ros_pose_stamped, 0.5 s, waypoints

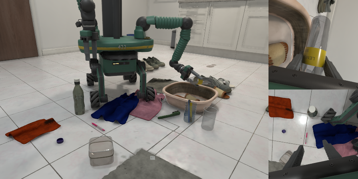R 398 -219 392, 0 1 -100, -81 59 0, 60. L 355 543 172, 86 37 -36, 34 12 93, 56. Base. Camera 1434 -281 600, -89 27 -36, 28 96 2
right_pose: {position: {x: 0.3981, y: -0.2185, z: 0.3924}, orientation: {x: -0.455, y: 0.891, z: 0.003, w: 0.002}}
right_gripper: {position: 0.0602}
left_pose: {position: {x: 0.3546, y: 0.5431, z: 0.1715}, orientation: {x: 0.462, y: 0.683, z: 0.478, w: 0.303}}
left_gripper: {position: 0.0562}
base: {forward: 0.0000, left: 0.0000, turn_left: 0.000}

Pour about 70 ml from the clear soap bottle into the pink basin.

right_pose: {position: {x: 0.3981, y: -0.2185, z: 0.3925}, orientation: {x: -0.455, y: 0.891, z: 0.004, w: 0.002}}
left_pose: {position: {x: 0.3542, y: 0.5438, z: 0.1667}, orientation: {x: 0.475, y: 0.662, z: 0.510, w: 0.278}}
left_gripper: {position: 0.0520}
